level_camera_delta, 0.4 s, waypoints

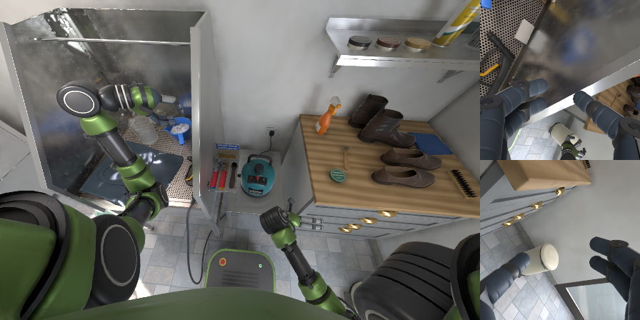R 305 701 173, 94 33 0, 30 -86 -40, 66, tips 0 -42 145, 12 41 146, -12 40 146. L -225 371 449, 43 80 41, 79 -56 26, 28, tips 0 23 145, 12 -22 147, -12 -22 146. Base. Head 5 55. Camera 1607, 0 82 57, 100 0 0

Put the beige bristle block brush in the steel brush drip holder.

R500500500500500500501t500501500i500500500m500501500 L472577660481467494499t500500500i500500500m500501500 B500500500 E500500
